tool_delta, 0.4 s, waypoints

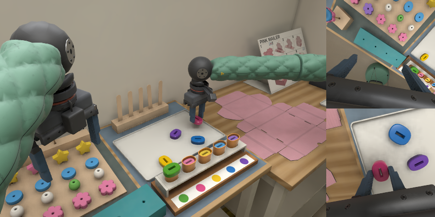R 130 548 798, 0 100 0, -78 0 -63, 38. L -181 328 350, 0 100 0, 53 0 85, 110. Camera 601, -1 54 84, 100 1 0

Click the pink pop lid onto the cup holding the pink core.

R537546465500500465490 L500500500500500500500
